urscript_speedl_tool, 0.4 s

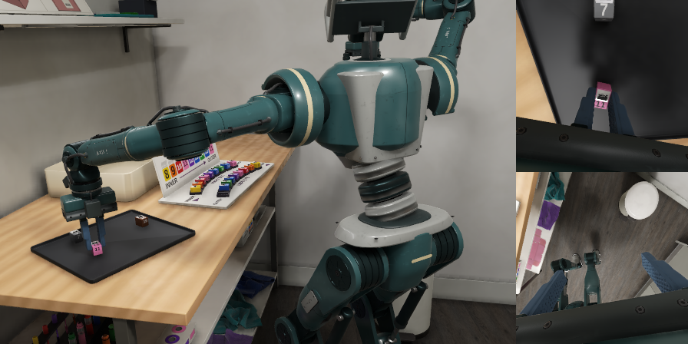R 350 179 1649, 0 100 0, 89 0 46, 110. L -393 461 993, 0 100 0, 85 -1 53, 19. Base. Camera 1314, -1 29 96, 100 4 0

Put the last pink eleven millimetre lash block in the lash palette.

speedl(in_tool([0.000, 0.000, 0.000, 0.00, 0.00, 0.00]), a=5) # right
rq_move(0) # right
speedl(in_tool([0.014, 0.041, -0.099, 0.00, 0.00, -0.14]), a=5) # left
rq_move(219) # left
set_base([0.000, 0.000, 0.000])
